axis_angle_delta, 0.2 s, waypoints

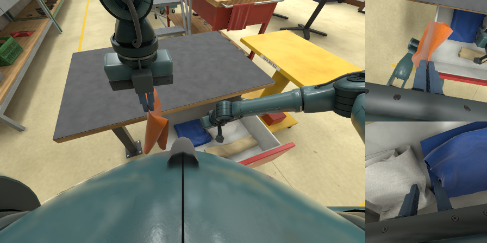R 474 -125 661, 33 10 -94, -30 95 0, 28. L 324 83 978, -2 7 -100, 26 -96 -7, 3. Base. Head 0 54. Camera 102 0 1223, 58 0 -81, 0 -100 0

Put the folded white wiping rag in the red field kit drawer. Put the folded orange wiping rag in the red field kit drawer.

right position: -0.6 0.1 2.6; rotation: 0.83 0.52 -0.20 0.2
left position: 0.0 0.0 0.0; rotation: 0.18 -0.42 -0.89 0.3; gripper: 0.2
base: 0.0 0.0 0.0
head: 0.5 -0.4
